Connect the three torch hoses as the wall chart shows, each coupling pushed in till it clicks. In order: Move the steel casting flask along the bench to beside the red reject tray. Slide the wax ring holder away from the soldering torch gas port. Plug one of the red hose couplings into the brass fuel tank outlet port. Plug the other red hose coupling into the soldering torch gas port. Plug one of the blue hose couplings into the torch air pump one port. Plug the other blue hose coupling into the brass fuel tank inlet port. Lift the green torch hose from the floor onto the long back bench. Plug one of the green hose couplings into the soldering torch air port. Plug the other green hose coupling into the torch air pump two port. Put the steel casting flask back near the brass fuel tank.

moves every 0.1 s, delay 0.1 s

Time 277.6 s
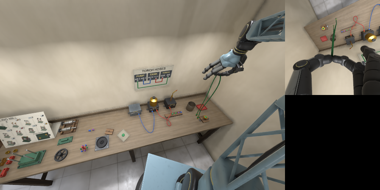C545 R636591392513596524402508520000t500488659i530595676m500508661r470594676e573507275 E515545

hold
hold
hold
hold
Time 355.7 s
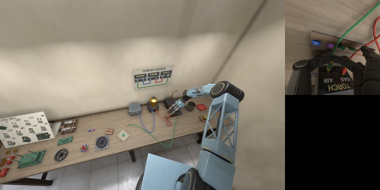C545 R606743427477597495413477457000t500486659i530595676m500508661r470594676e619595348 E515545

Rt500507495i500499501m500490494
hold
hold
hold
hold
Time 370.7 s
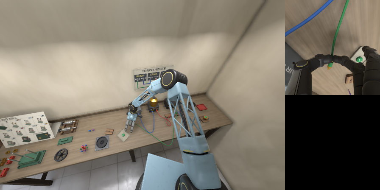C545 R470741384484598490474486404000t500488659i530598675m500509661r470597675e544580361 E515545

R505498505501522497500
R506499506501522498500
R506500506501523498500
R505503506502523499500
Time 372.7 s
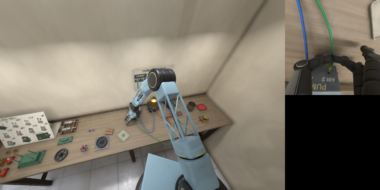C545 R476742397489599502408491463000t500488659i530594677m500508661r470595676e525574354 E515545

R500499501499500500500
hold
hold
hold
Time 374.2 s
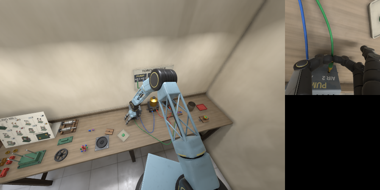C545 R475742398489599500408490463000t500488659i530594677m500508661r470595676e527575355 E515545

R500499504
R499499503
R499499503
R500498503
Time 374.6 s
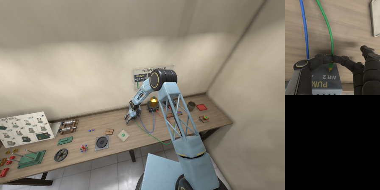C545 R475742400489599500408490463000t500488659i530594677m500508661r470595676e527576356 E515545

R500498504
R500498505
hold
R499499504
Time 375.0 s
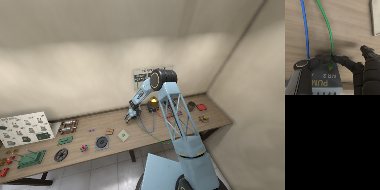C544 R475742401489599500408490463000t500488659i530594677m500509661r470595676e528576356 E515545

hold
hold
hold
R500500500
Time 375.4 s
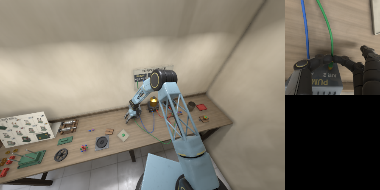C545 R475742401489599500408490463000t500488659i530594677m500509661r470595676e528576356 E515545

hold
hold
hold
R500500500
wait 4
Rt500511492i500504498m500482488r500503499
Rt500503495i500516491m500493493r500514493
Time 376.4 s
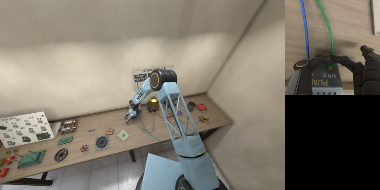C545 R475742401489599500408490463000t500488659i530595677m500509662r470595676e527576356 E515545

Rt500495498i500517491m500505498r500522487
Rt500493499i500521487m500508499r500517489
Rt500492500i500516489m500509500r500515488
Rt500496500i500510492m500506500r500511491
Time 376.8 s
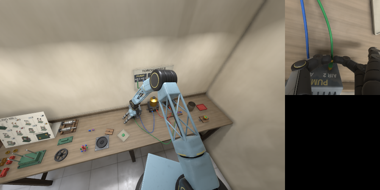C545 R475742401489599500408490463007t500484658i530616664m500514660r470615664e527576356 E515545

Ri500506494m500502500r500507494
hold
Ri500502498r500501499
Ri500503497
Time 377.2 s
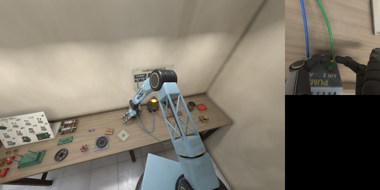C545 R475742401489599500408490463013t500481657i530621661m500517660r470624657e527576356 E515545

Ri500503497
Ri500505496
Ri500503497
R500500501
R500501502i500504497
R500502502t500504500m500496500
Rt500505500m500495500
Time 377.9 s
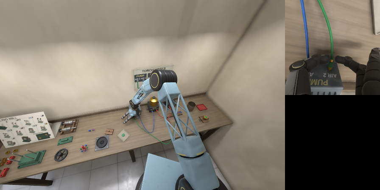C545 R475742401489599500408490463013t500481657i530620661m500517660r470624657e528577356 E515545

Rm500495500
Rt500504500m500495500
Rm500495500
Rt500503500m500495500
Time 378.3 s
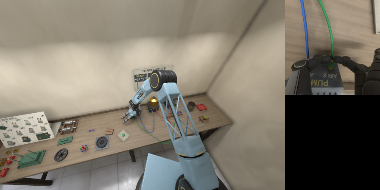C545 R475742402489599500408490463003t500485657i530625657m500512660r470624657e527577356 E515545

Rt500499500m500499500
Rt500504498i500496503m500493496r500498502
Rt500506496i500493506m500491494r500494505
Rt500506497i500493506r500493506
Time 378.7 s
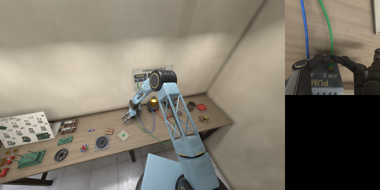C545 R475742402489599500408490463000t500486658i530624658m500509660r470624657e527577356 E515545

Ri500492506m500491495r500492506
Ri500492506r500492506
Ri500492506r500492505
Ri500492505r500492505
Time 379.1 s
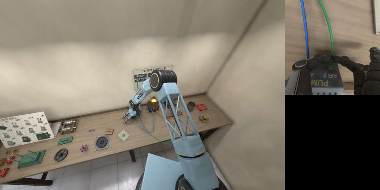C545 R475742402489599500408490463000t500487658i530614665m500509660r470615664e527577356 E515545

Ri500492505r500492505
R500499501t500508496i500492505m500486492r500493504
R500498502t500509495i500492504m500485491r500493504
R499498504t500511494i500494503m500483489r500494504
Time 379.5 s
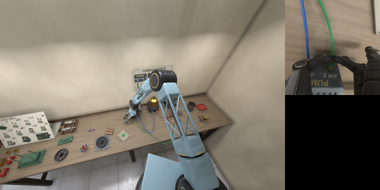C545 R475742402489599500408490463000t500487658i530605672m500509661r470606670e527577356 E515545

R499498507t500513492i500496502m500480486r500495503
R498498508t500515491i500495502m500477484r500494503
R498498510t500516489m500474481r500494503
R498498512t500518487m500471478
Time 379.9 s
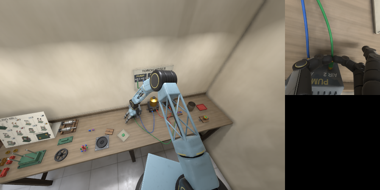C544 R475742403489599500408490463000t500487658i530598675m500509661r470599674e528578357 E515545

R498498513t500520486m500469475
R497498512
R497497514m500468475
R496497517
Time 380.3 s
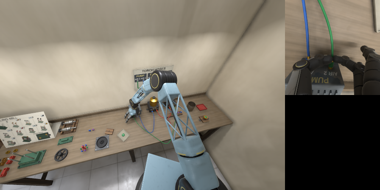C544 R475742404490599499408490463000t500488658i530595676m500510661r470595676e528579358 E515545

R500501501500500500500
R500500501
R500500501500500500500
Rt500520486
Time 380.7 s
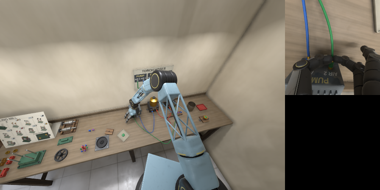C545 R475742403490599499408490462000t500488658i530595676m500509661r470595676e528578357 E515545

hold
hold
R501499499501501500500
R501499497
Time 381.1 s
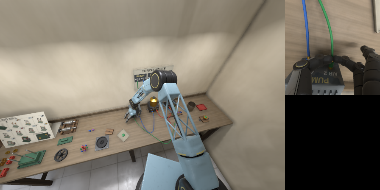C545 R475742403490599500408490462000t500488658i530595676m500510661r470595676e528578357 E515545

hold
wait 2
Rt500518487i500503499m500471478r500503499
Rt500507493i500514493m500485488r500514492
Rt500495498i500517491m500503497r500521487
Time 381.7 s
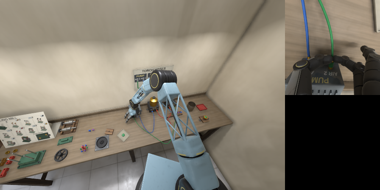C545 R475742403489599501408490463000t500488658i530595676m500509661r470595676e528577356 E515545

Rt500490500i500520487m500510499r500521486
Rt500490501i500516489m500512500r500514490
Rt500493501i500513490m500509501r500508494
Rt500497500m500503500r500505496
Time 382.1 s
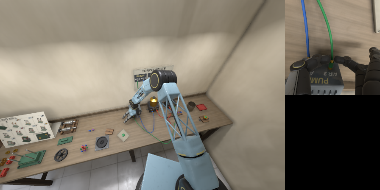C545 R475742403490599500408490463013t500481658i530617663m500517660r470618662e527577356 E515545

Rr500504497
Rr500503498
Rr500502498
Rr500501499
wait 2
R501490499
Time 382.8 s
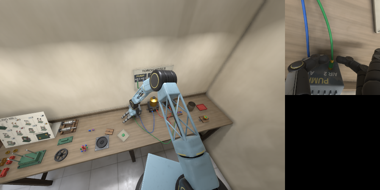C545 R475742403490599500408490463019t500478658i530624657m500520660r470624657e527577356 E515545

R503479497
R510469494
R519465491t500498500m500502500
R528460489501502500500t500495500m500506500
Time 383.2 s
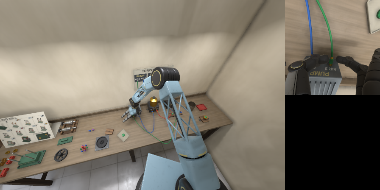C545 R477734401490599501408491463019t500478658i530624657m500520660r470625657e530570354 E515545

R535458487503504500500t500491500m500509500
R543462488506505499500t500489501m500511500
R549469492508506499500t500488503m500511503
R554477498509508499500t500488508m500511508
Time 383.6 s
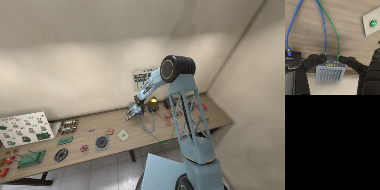C544 R491717396490599507406493467035t500470658i530624657m500528660r470625657e538552344 E515545

R556483502510509499500t500489511m500511512
R557489505510508499500t500488515m500508513
R557493507508508499500t500488511m500510510
R558496510506508499500t500488507m500511506
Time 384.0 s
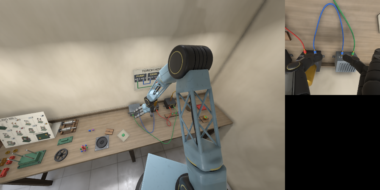C544 R515709397492597522403497478063t500456669i530624657m500543672r470625657e543539333 E515545

R558497512504508499500t500489502m500512502
R558498512502508498500t500489500m500511501
R558499512501508498500t500489499m500511500
R557499512500507499500t500490499m500510500
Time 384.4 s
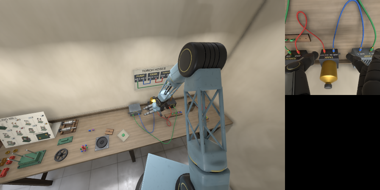C545 R540707401496596529401499490092t500441677i530624657m500556678r470625657e551537332 E515545

R557499513500507499500
R558499513500508499500
R558499512500508499500
R557498513500508499500t500499500
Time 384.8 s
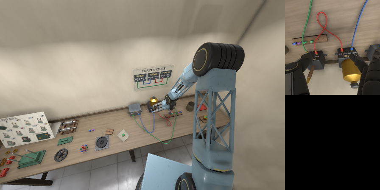C545 R565707406501596529400501501110t500432676i530624657m500566678r470625657e567539333 E515545

R558498513500508499500
R557500514501508500500
R557500514502508500500
R557501515503508500500
